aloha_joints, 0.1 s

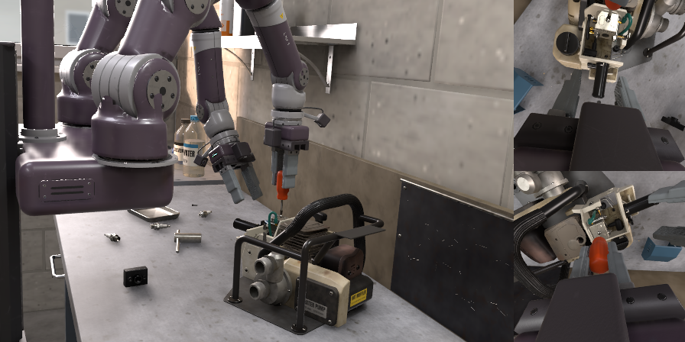R joints -28 27 27 87 -1 39 -162, 434 5 1130, 0 -1 -100, -17 99 -1, 25. L joints 6 23 40 110 93 34 -166, 396 102 1076, 20 -54 -82, -93 -36 0, 50. Torso joints 911. Base. Camera -163 -1055 1394, 44 88 -20, 90 -44 5
[0.113, 0.399, 0.691, 1.911, 1.622, 0.592, -2.898, 0.53, -0.482, 0.470, 0.469, 1.516, -0.010, 0.686, -2.820, 0.27, 0.911, 0.000, 0.000, 0.000]

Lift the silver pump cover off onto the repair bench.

[0.113, 0.404, 0.694, 1.907, 1.624, 0.593, -2.903, 0.53, -0.479, 0.471, 0.471, 1.518, -0.004, 0.682, -2.430, 0.00, 0.912, 0.000, 0.000, 0.000]
